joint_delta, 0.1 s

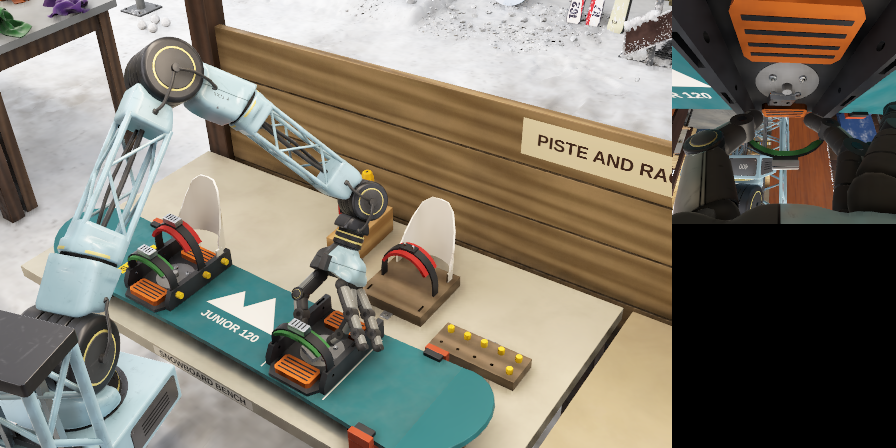R joints -2 49 -43 107 14 74 58, 444 -273 118, -63 15 -76, -27 -96 4, 56, tips 0 -41 176, 30 125 157, 0 38 178, -30 124 158. Torso joints 545. Base. Camera -652 -810 1239, 75 33 -58, 36 -93 -6

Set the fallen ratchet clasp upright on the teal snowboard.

R494500502506496484494500t500500500i500500500m500500500r500501499 B500500500
